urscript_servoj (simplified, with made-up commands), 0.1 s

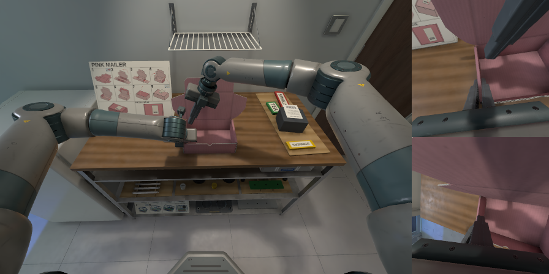R joints 92 15 -97 80 -78 63 -118, 675 68 130, 2 39 -92, 1 -92 -39, 0. L joints 79 31 -99 118 -140 83 -85, 633 101 43, 56 1 -83, 1 -100 0, 8. Torso joints 680. Base. Head 0 47. Camera 136 1 605, 68 0 -73, 0 -100 0
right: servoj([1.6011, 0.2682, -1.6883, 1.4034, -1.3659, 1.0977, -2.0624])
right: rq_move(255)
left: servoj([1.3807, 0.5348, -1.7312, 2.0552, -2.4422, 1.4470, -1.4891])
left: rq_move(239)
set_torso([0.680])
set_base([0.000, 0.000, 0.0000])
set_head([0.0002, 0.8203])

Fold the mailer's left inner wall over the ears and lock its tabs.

right: servoj([1.5350, 0.1955, -1.6913, 1.2875, -1.3757, 1.0646, -2.1147])
left: servoj([1.3770, 0.5378, -1.7337, 2.0543, -2.4449, 1.4420, -1.4893])
left: rq_move(255)
set_base([0.000, 0.000, -0.0001])
